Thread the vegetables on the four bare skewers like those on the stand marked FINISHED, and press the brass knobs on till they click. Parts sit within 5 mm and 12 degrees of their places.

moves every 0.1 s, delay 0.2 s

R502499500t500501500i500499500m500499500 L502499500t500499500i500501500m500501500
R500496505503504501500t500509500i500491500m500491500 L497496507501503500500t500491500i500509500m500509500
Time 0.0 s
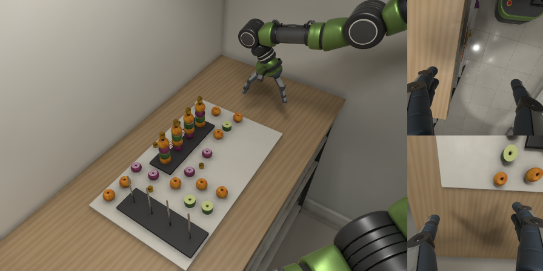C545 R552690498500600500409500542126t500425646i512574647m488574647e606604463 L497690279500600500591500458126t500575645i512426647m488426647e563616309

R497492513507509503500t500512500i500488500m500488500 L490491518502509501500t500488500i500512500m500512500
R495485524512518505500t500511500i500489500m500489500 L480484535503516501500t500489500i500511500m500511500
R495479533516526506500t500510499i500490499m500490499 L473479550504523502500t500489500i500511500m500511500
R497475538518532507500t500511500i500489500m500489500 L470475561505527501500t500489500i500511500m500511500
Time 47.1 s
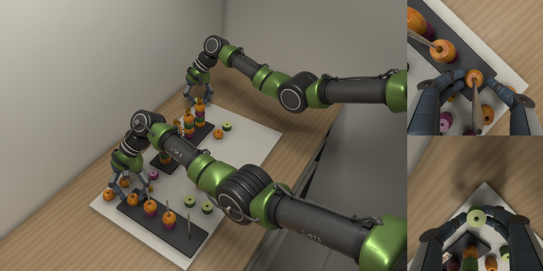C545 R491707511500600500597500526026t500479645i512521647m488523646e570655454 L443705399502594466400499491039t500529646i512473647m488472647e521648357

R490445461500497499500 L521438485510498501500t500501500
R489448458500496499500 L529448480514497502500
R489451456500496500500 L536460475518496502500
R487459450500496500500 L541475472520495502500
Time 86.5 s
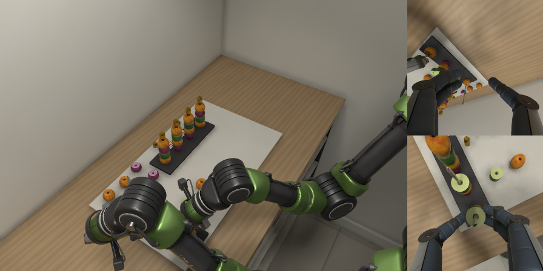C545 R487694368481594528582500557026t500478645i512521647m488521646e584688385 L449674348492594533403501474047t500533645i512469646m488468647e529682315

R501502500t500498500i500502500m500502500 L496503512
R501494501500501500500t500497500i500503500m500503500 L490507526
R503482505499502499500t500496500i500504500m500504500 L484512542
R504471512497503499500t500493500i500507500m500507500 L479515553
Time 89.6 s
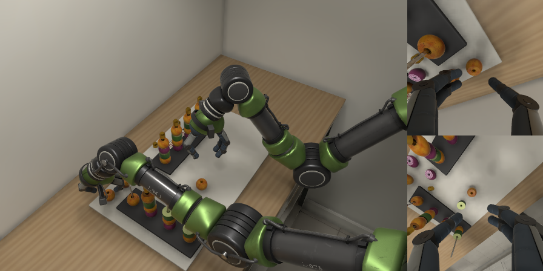C545 R498676412500600500597500525044t500469645i512530647m488530647e574682407 L423705403491594533403500474047t500533645i512469646m488468647e516660341

R473553473 L501522499
R474554474 L501513499t500496500i500505500m500505500
R482548481 Lt500496500i500504500m500505500
R491539490 L502501499t500496500i500504500m500505500
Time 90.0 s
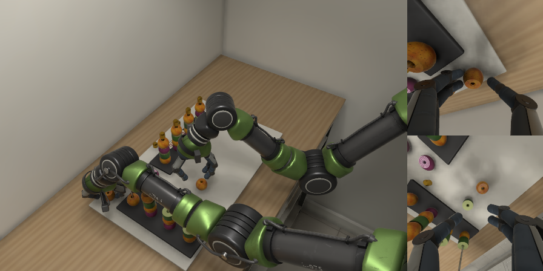C545 R490692403501600500597499525044t500469645i512530647m488530647e577685402 L422713403492594533403500474041t500530645i512472646m488472647e516660341

R497524496 Lt500496500i500504500m500505500
R500511499 Lt500496500i500504500m500505500
Lt500501500i500504500m500502500
L501498500t500501500i500504500m500500499
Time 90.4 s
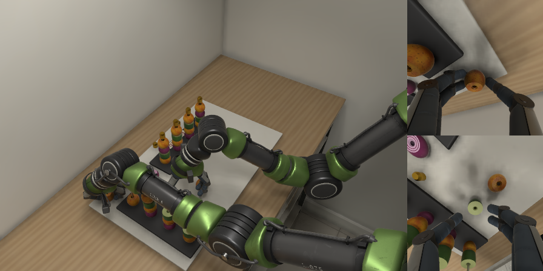C545 R486704399501600500597499526044t500469645i512530647m488530647e580687400 L423714403491594533403500474032t500526645i512476646m488477647e517660340

L501493500t500498500i500501500m500503499
L501485500t500492498i500502499m500505498
L502470499m500505499
L504455498i500503499m500505499
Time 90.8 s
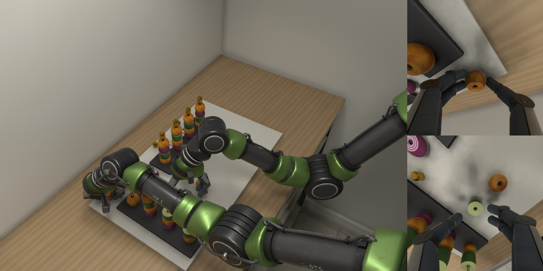C545 R486705399501600500597499526044t500469645i512530647m488530647e580687400 L423713403491594533403500474031t500526646i512478647m488478646e516660341

L507442496i500504499m500506499
L511435494
L517434491t500494499m500507498
L524436488t500493498i500505499
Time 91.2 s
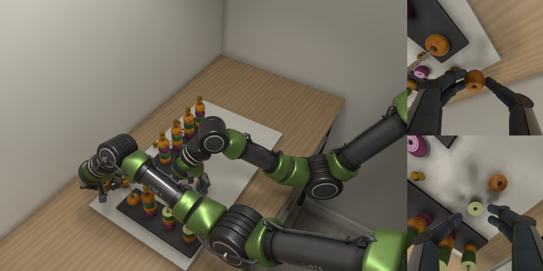C545 R486705399501600500597499525044t500469645i512530647m488530647e580687400 L424698403491594533403500474030t500524645i512478646m488478647e517660341

L535445482t500492498m500508498
L545455476
L554469471
L559479469i500505498
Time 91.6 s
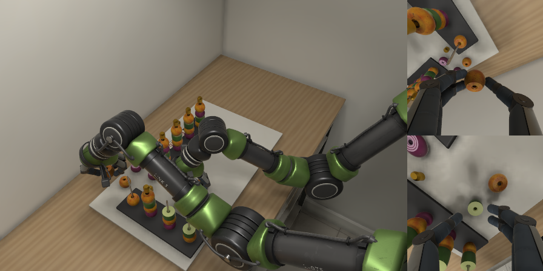C545 R486705399501600500597499525044t500469645i512530647m488530647e580687400 L430679399491594533403500474029t500524645i512478646m488478647e518662340

L562488467
L563494467
L563499467
L560503468
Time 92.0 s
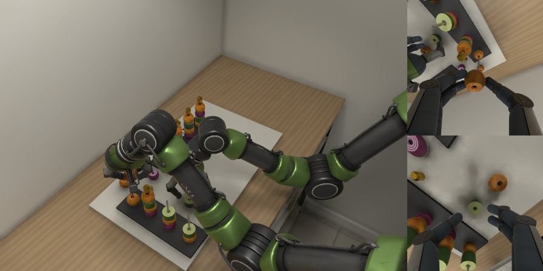C545 R486705399501600500597499525044t500469645i512530647m488530647e580687400 L452670388490594533403499474029t500524645i512478646m488478647e526672336

L545512476
L528520485
L512519494
hold
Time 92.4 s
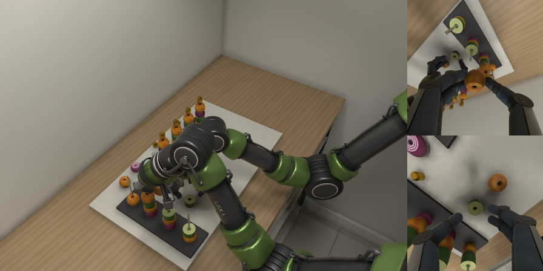C545 R486705399501600500597500525044t500469645i512530647m488530647e580687400 L471671378490594533403499474029t500524645i512478646m488478647e538683330

hold
hold
hold
R501506500 L502501500
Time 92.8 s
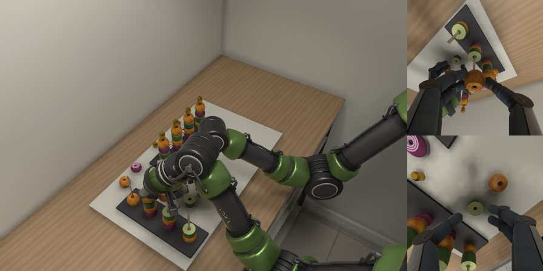C545 R486705399501600500597499525044t500469645i512530647m488530647e580687400 L472675378491594533403500474029t500524645i512478646m488478647e541685327

R501513500t500504500i500495500m500496500 L503504500
R501522500t500505500i500494500m500495500 L503512501
R501525500m500495500 L502520500
R501521500t500505500i500494500m500495500 L502529500
R501514500500500501500t500505500i500494500m500495500 L501533499
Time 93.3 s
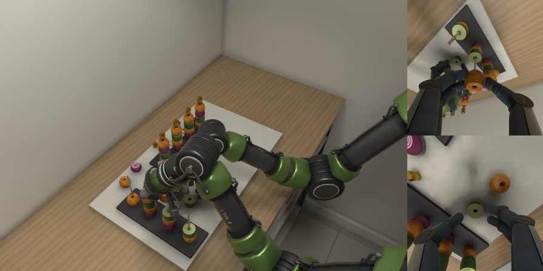C545 R486709399501600500597499526039t500471645i512527647m488528647e582688400 L473677378491594533403500474029t500524645i512478646m488478647e542686327

Rt500505500i500494500m500495500 L501530500
Rt500505500i500494500m500495500 L501524500t500494498i500504499m500506498
Rt500502499i500498499m500499499 L501515500t500498500i500501500m500502500
Rt500505498i500496498m500497498 L501508500t500501500i500499500m500499500
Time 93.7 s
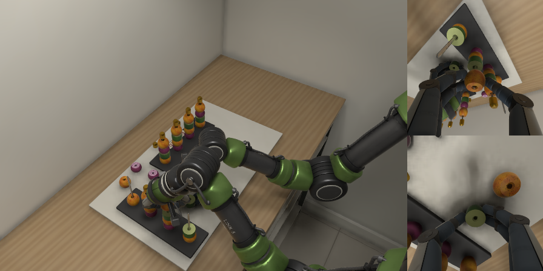C545 R486714400500600500597500525029t500476645i512521647m488523647e584689400 L473687378491594533403500474029t500524645i512478646m488478647e547689323

Rt500508497i500494497m500494498 L501500500t500502500i500498500m500498500
R501499499 L501494499t500503500i500497500m500497500
R501494499t500508498 L500481499499502501500t500504500i500496500m500496500
R499487499 L499470499498504501500t500505500i500494500m500493500
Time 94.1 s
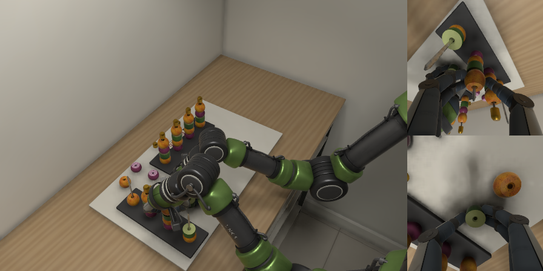C545 R486715400500600500597500525027t500477645i512520647m488522646e584689400 L473692378491594533403500474031t500526645i512477646m488477647e549691321

R492474500500499500500 L496468498494509501500i500494500
R483463500500498500500 L493473497491513500500t500496500i500504500m500505499
R473454500500497500500 L491480496488517500500t500495500i500504500m500506499
R465450499500496500500 L490484495488518500500m500505500
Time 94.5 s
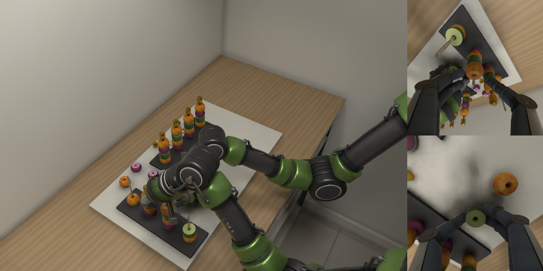C545 R485711399500600500597500526026t500478645i512520646m488522646e582688400 L472684378492595531402499479042t500531645i512471646m488471647e545688324

R459449499500495500500 L490487495488518500500t500496500i500504500m500504500
R455451499500494500500 L491488495488518500500t500498500i500501500m500501500
R451454499500494500500 L491489495488518500500t500495499i500504499m500504499
R449458499500494501500 L491489496488518501500t500499500i500501500m500501500
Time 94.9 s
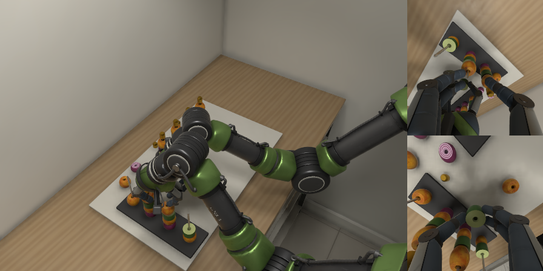C545 R474695399500600500595500530026t500478645i512520646m488522646e568678401 L469678376497598518400498499032t500526645i512476646m488476647e538683329

R446461499500494501500 L493491496490515501500t500497499i500503499m500503499
R448466499500493501500 L495493497492512501500t500500501i500500501m500500501
R458478499 L498495498495507500500t500497500i500502500m500502500
R472492499500496501500 Lt500500501i500499500m500500501
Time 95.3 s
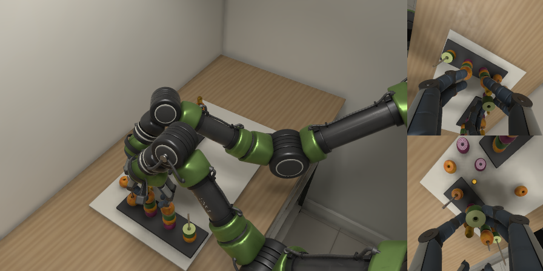C545 R458682399501600500593499536026t500478645i512520646m488522646e551661401 L466675374500600506402499518027t500523645i512478646m488479646e533679331

R486501500 Lt500501500i500500501m500499500
hold
Lt500501500
hold
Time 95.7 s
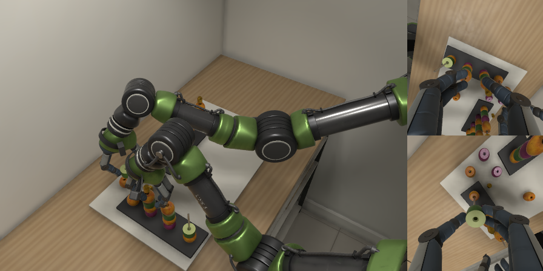C545 R444676398501600500591499542026t500478645i512520646m488522646e542647401 L464674373500600500404500526025t500521645i512479646m488480647e532678332

R502500500
hold
Li500500499
hold
L502500501
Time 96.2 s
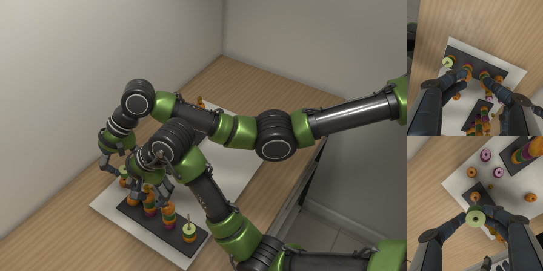C545 R443676398500600500591500542026t500478645i512520646m488522646e542647401 L464674373500600500404500526027t500523645i512478647m488478646e532678332

hold
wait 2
R502503500
R502509501
R502522501
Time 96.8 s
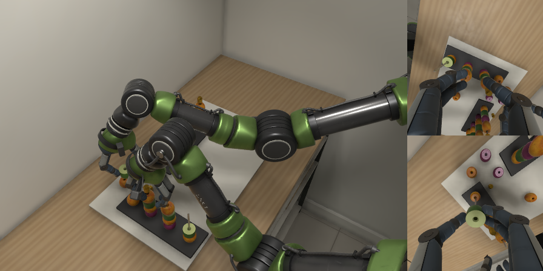C545 R443676398500600500591500542026t500478645i512520646m488522646e542647402 L465674374500600500404500526027t500523645i512478646m488478646e532678332

R501535501
R501550500
R501558500
R502552500
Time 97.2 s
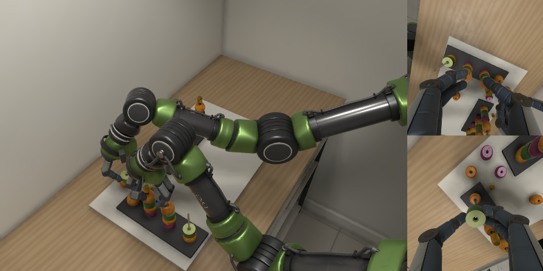C545 R443685398500600500591500542026t500478645i512520646m488522646e543649402 L465674373500600500404500526027t500523645i512478646m488478646e532678332

R502540500t500505499i500496499m500495499
R502524500t500502500i500499500m500498500
R502512500t500499500i500501500m500501500
R502501500t500498500i500502500m500502500
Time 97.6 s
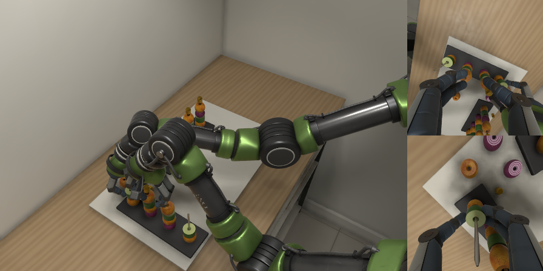C545 R443702398500600500591500542026t500478645i512520646m488522646e546654401 L465674374500600500404500526027t500523645i512478646m488478646e532678332

R502493500t500497500i500503500m500503500
R501478500t500496500i500504500m500504500
R502462501t500494500i500508500m500506500
R505446504
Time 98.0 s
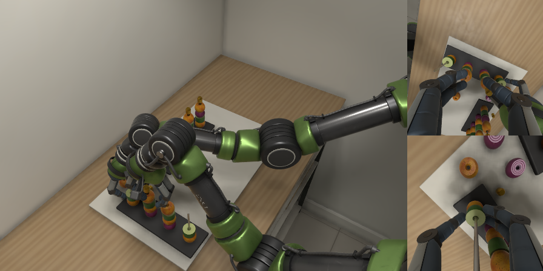C545 R443703398500600500591500542031t500475645i512522647m488525647e546654401 L465674374500600500404500526027t500523645i512478646m488478646e532678332

R509438509502500501500m500503500
R517438518504500502500
R525445528506500502500t500498500i500502500m500501500 L501499502
R535461539507500502500 L498498512
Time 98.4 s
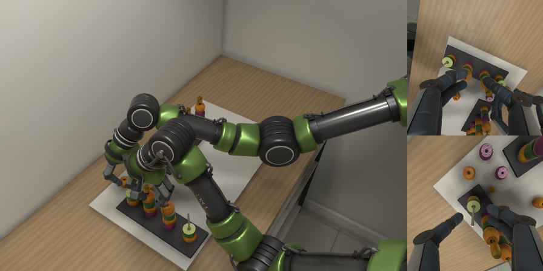C545 R445685400499600501591500542043t500470645i512529647m488530647e545653402 L465674373500600500404500526027t500523645i512478646m488478646e532678332

R541476547509500503500m500501500 L494498526
R545489552510500504500 L490499543
R546494554510500504500 L487503554
R547496554510500504500 L486513558
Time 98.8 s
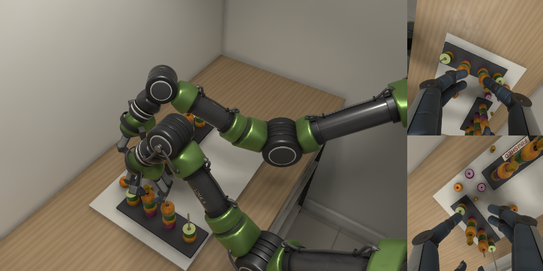C545 R456672414495599510591501542045t500468645i512531647m488530647e549658406 L463674378500600500404500526027t500523645i512478646m488478646e531677334

R547497554510500504500 L487525555
R547498553511500504500 L489537549
R545500551511500503500 L490546542
R536506540509500502500 L492552536
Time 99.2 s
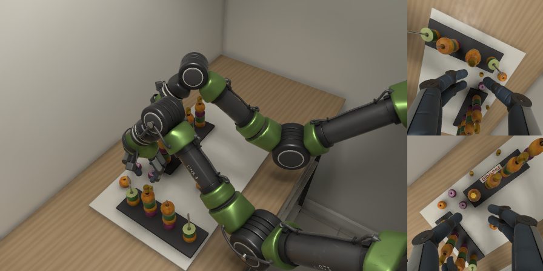C545 R471671433489597521591501542045t500468645i512531647m488531647e558669412 L458679398501600499404501526027t500523645i512478646m488478646e529670343

R524511527 L493554530
R512510513503500501500 L495549520
R505505505 L497539510
L500524502
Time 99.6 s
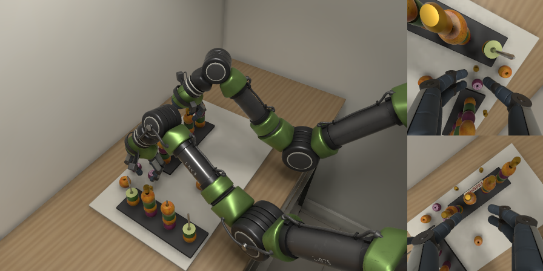C545 R482673447486594530591500542045t500468645i512531647m488531647e567676417 L454697410501600499404501526027t500523645i512478646m488478646e529667347

L501511499
hold
hold
R501500499
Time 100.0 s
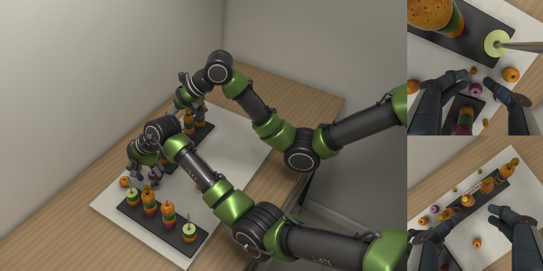C545 R482674448485594531591500542045t500468645i512531647m488531647e569677417 L454705412500600500404500526027t500523645i512478646m488478646e530668347

hold
hold
L501499498
R501500498 L500499498
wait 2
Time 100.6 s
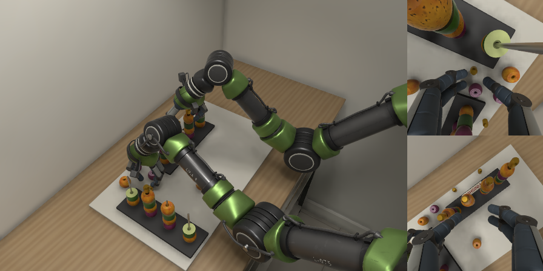C545 R482674448485594531591500542045t500468645i512531647m488531647e569677417 L454705412500600500404500526027t500523645i512478646m488478646e530668347

hold
L501505499
L501513499
L501522498
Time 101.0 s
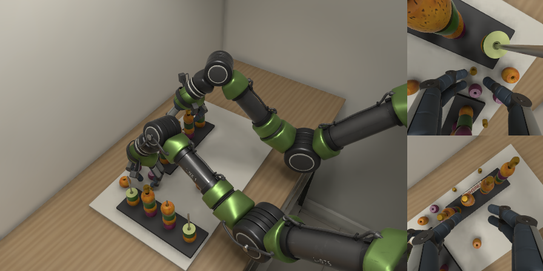C545 R482674447485594531591500542045t500468645i512531647m488531647e569678417 L453705412500600500404500526027t500523645i512478646m488478646e530668347

L501526499t500496500i500503500m500504500
L501521499i500504500m500505500
L501513499t500495500
Lt500495500i500504500m500505500
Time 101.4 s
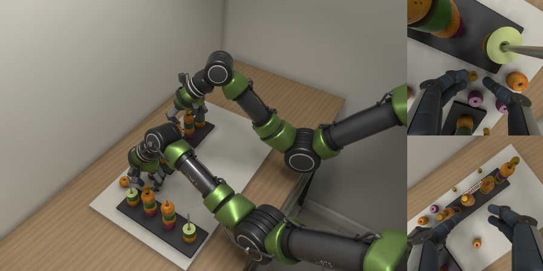C545 R482674447485594531591500542045t500468645i512531647m488531647e569678417 L453711411500600500404500526026t500522645i512479646m488479646e531669346

Lt500495500i500504500m500505500
Lt500495500i500504500m500505500
Lt500495500i500504500m500505500
Lt500501500i500504500m500501500
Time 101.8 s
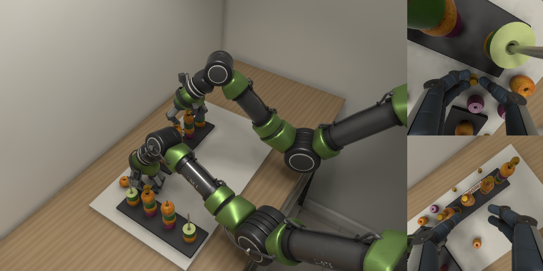C545 R482674447485594531591500542045t500468645i512531647m488531647e569677417 L453715411500600500404500526013t500515645i512484646m488485647e531670346

Lt500501500i500504501
L501493499t500497499i500501500m500503499
L501486498t500492497i500501499m500505498
L503471495500498500500t500491497i500502498
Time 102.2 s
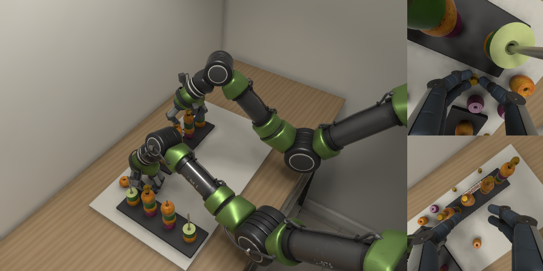C545 R482674447485594531591500542045t500468645i512531647m488531647e569677417 L453715411500600500404500526011t500515646i512487647m488487647e531670346

R499498498 L506458489500495500500i500504498m500506498
R489495495 L511446480500491500500t500494498
R476492490 L515440473500488500500i500505498
R461490485 L517439468500486500500t500494498i500506498m500507498
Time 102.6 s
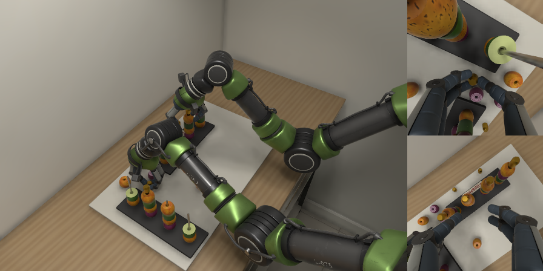C545 R482674447485594531591500542045t500468645i512531647m488531647e569677417 L454705409500600500403500523008t500512645i512486647m488487647e531670346

R449491481 L518440465500485500500t500493498
R443495479 L521445460499483499500t500492497m500508497
R442501478 L524451455499480499500i500506498
R445513479 L527464450499478499500
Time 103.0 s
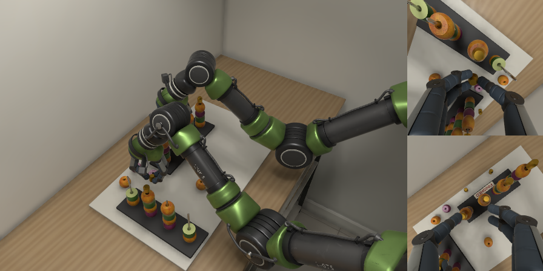C545 R468671442486594531591500542045t500468645i512531647m488531647e562671415 L460684399499600501400499507008t500512645i512487646m488487647e532671345

R451526481 L528478449500477500500
R460540485500500501500 L523497460499482500500
R468550488 L515510474499488499500
R476557492 L507513487
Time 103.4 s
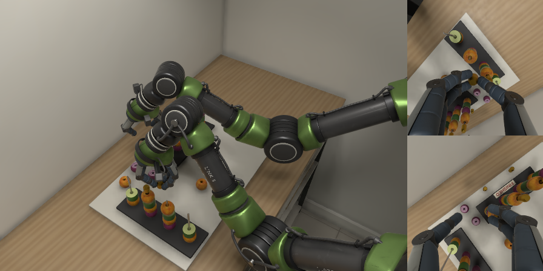C545 R450677435486594531591499542045t500468645i512531647m488531647e552661412 L469673383499600501402499482008t500512645i512487646m488487647e533674342

R482559494 L503508495
R490552496
R496541498
R501524499
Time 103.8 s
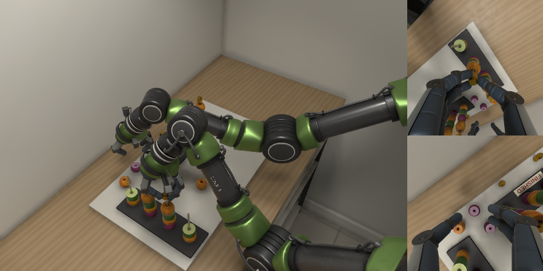C545 R441696432486594531591499542045t500468645i512531647m488531647e549658409 L472676378500600500403500475008t500512645i512487646m488487647e536678338

hold
hold
hold
hold
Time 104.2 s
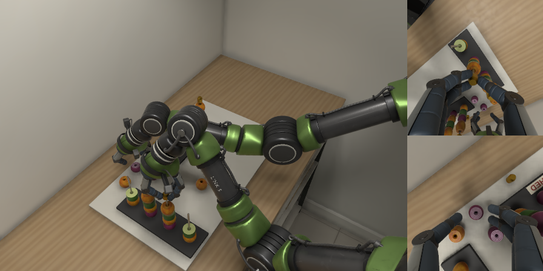C545 R440704432486594531591500542045t500468645i512531647m488531647e550659409 L472676378500600500403500475008t500512645i512487646m488487647e536678338

hold
R501499500
R501499501 L501499500
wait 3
R502505499 L502503500
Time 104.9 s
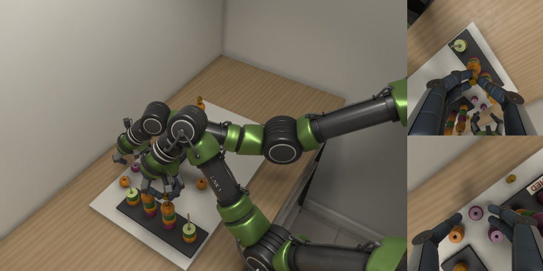C545 R440704432486594531591500542045t500468645i512531647m488531647e550659409 L472676378500600500403500475008t500512645i512487646m488487647e536678339

R502512499t500504500i500496500m500496500 L502508500
R502522499t500505500i500495500m500495500 L502512500
R502525500i500495500m500495500 L501514500t500495498i500505498m500506498
R502521500t500505500i500495500m500495500 L501511499t500498499i500502499m500502499
R501513500t500505500i500495500m500495500 L501508499t500501500i500499500m500499500
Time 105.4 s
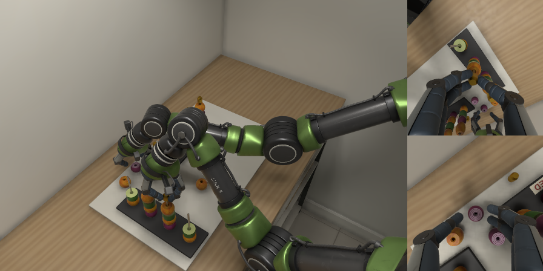C545 R440708432486594531591500542040t500471645i512528647m488528647e550659409 L472679378500600500403500475008t500512645i512487646m488487647e537679338

R501505500t500505500i500495500m500495500 Lt500502500i500498500m500498500
Rt500505500i500495500m500495500 L501502500t500503500i500496500m500497500
Rt500499500i500495500m500500499 L501502500t500504500i500495500m500496500
Ri500495500 L501505500t500512500i500488500m500488500
